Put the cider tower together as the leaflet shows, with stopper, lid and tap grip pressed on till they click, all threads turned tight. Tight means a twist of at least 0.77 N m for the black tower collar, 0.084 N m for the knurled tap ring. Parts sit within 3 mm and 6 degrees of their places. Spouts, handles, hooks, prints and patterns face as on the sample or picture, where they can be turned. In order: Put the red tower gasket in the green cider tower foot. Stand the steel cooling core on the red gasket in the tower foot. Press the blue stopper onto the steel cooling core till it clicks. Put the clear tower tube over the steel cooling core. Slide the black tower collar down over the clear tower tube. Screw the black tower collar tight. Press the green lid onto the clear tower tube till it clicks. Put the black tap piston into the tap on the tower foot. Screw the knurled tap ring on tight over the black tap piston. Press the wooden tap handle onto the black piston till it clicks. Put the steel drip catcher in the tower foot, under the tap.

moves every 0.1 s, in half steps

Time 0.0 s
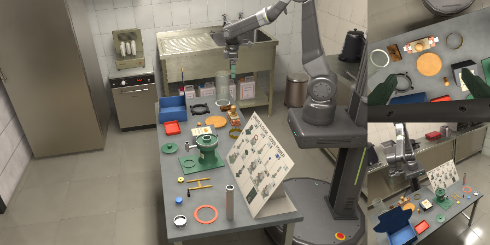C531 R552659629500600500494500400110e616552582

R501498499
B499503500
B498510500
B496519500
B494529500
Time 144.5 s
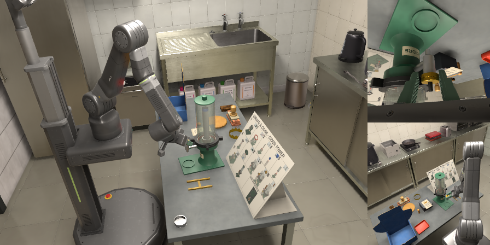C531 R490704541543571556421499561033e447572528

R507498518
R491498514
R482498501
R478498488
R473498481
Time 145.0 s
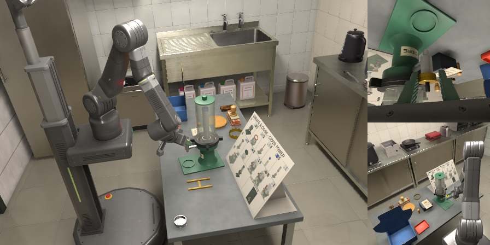C531 R488704540544571556421500562033e446572528

R476498481
R490498484
R506498489
R516500502
R520500517
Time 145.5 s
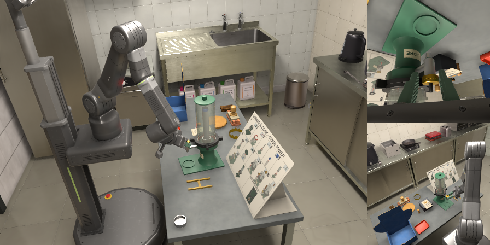C531 R488704538543570556421499561033e445572526

R522500523
R519500523
R507500518
R491500514
R482500501
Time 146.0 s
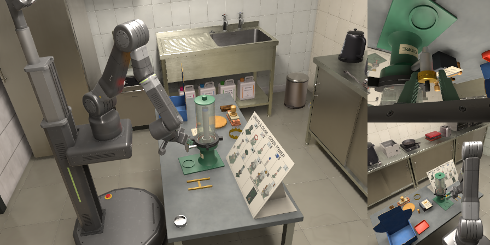C531 R490704542544571556421500562033e447572529

R476498487
R473498481
R475498483
R482498493
hold
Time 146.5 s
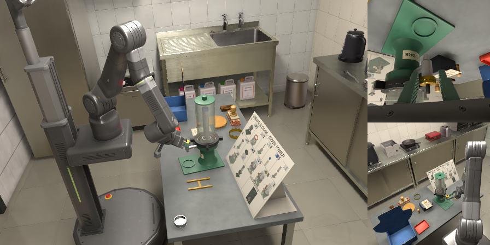C531 R486704538544571555422500562033e445572526

hold
R496498504
hold
R503498497
R510498493
R516498502
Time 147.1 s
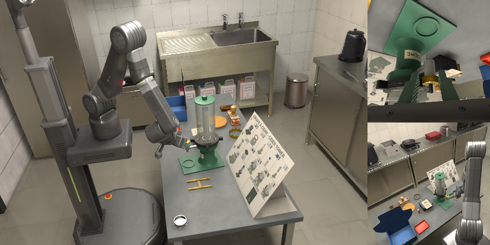C531 R487704537543571556421500561033e445572526

R518500516
R522500523
R519500523
R505500520
R490500513
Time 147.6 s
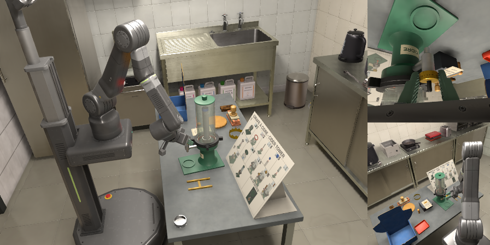C531 R490704542543571556421500561032e447572529

R480498500
R479498487
R475498483
R476498481
R490498484
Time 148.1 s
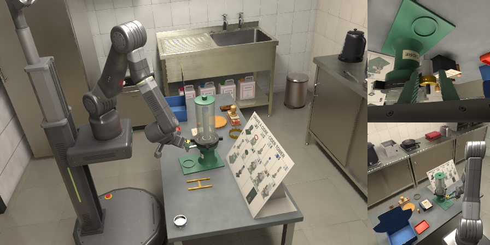C531 R486705538544571556421500562032e445572526

R506498489
R516498502
R518500516
R522500523
R519498523
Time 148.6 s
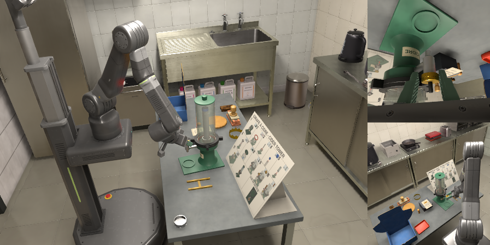C531 R489704540543571556421499561033e447573528

R507498518
R491500514
R482500501
R478498488
R475498483
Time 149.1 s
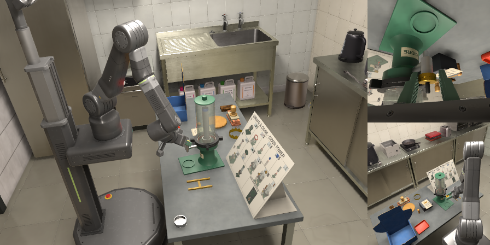C531 R488705540544571556421500562033e446572528

R476498481
R490498484
R506498489
R516500502
R517500517
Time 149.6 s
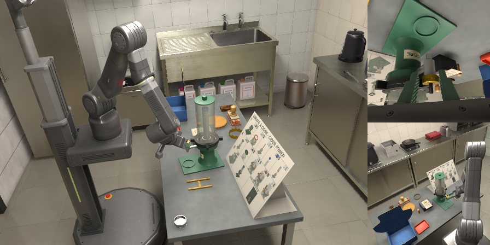C531 R488705538543570556421499561033e446573526

R522500523
R519500523
R505500520
R491500514
R482500501
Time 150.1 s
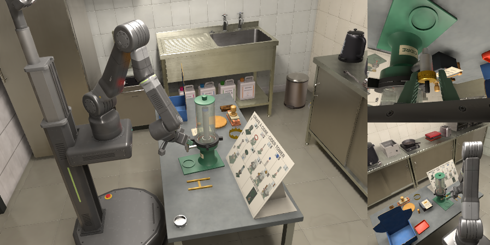C531 R490705542544571556421500562033e447572529

R478498486
R472498480
R473498478
R486498480
R502498484
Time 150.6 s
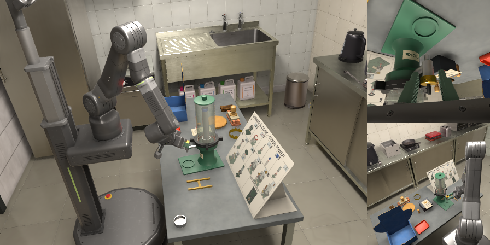C531 R486705537544570556421500562032e445572525

R517500500
R520500517
R525500526
R526500527
R512500524
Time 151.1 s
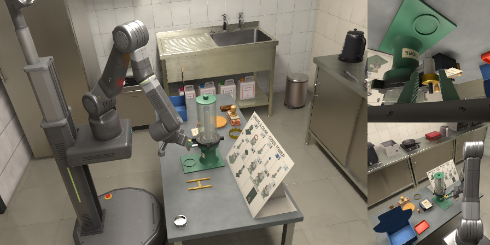C531 R489705540542571556421499561033e447573528

R496500518
R483500503
R479498487
R472498480
R473498478
